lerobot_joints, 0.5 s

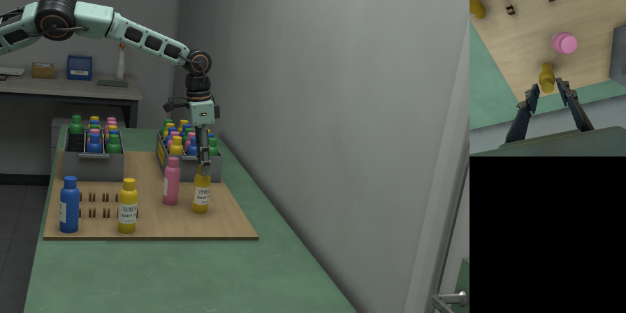R joints 26 60 38 59 -35 62 7, 718 -97 149, 17 1 -99, -1 100 1, 44. Torso joints 406. Base. Camera 425 -1547 609, 24 93 -28, 97 -22 11
{"j1.pos": 26.4, "j2.pos": 59.7, "j3.pos": 38.3, "j4.pos": 58.7, "j5.pos": -35.1, "j6.pos": 61.8, "j7.pos": 7.0, "grip.pos": 32, "t1.pos": 406.3, "forward.pos": 0.0, "left.pos": 0.0, "turn_left.pos": 0.0}

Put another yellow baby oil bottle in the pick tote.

{"j1.pos": 25.9, "j2.pos": 59.9, "j3.pos": 38.0, "j4.pos": 58.1, "j5.pos": -35.2, "j6.pos": 62.3, "j7.pos": 7.1, "grip.pos": 0, "t1.pos": 406.3, "forward.pos": 0.1, "left.pos": 0.0, "turn_left.pos": 0.0}
